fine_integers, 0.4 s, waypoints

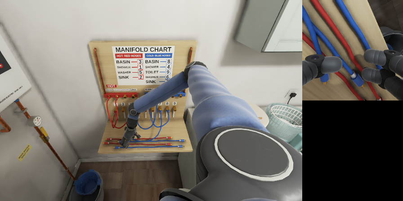R 704 -460 35, 19 10 -98, -17 98 6, 29, tips 0 -27 158, 15 25 160, -15 25 160. Base. Head -48 37. Camera 116 -73 964, 53 -59 -60, -74 -67 0
70370,-46016,3451,-2415,29339,1185,2895,0,-2659,15834,1517,2490,15994,-1517,2482,16019,0,0,0,-8400,6397

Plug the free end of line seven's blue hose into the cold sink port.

75591,-50921,3316,-2671,29227,1257,2898,0,-2642,15877,1517,2454,16009,-1517,2488,16011,0,5,3,-8396,6398
